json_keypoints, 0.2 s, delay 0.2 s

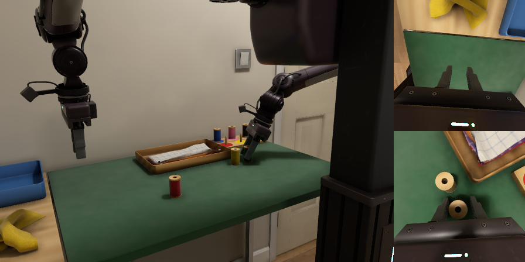R 417 -67 809, 15 41 -90, 94 -35 0, 46. L 272 506 954, 10 0 -100, 99 6 10, 32. Base. Camera -472 554 1164, 88 -42 -24, -44 -90 -2
{"right": {"points": [398.5, -116.7, 917.0, 385.8, -55.4, 809.4, 447.9, -78.7, 809.3]}, "left": {"points": [260.3, 505.9, 1072.9, 298.1, 508.0, 956.1, 246.5, 504.9, 950.9]}, "base": [0.0, 0.0, 0.000]}

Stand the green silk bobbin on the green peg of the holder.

{"right": {"points": [398.5, -116.8, 917.3, 388.5, -56.8, 809.6, 445.0, -77.9, 809.5]}, "left": {"points": [260.4, 506.0, 1072.8, 298.2, 508.0, 956.0, 246.6, 505.0, 950.9]}, "base": [-0.1, -0.1, 0.000]}
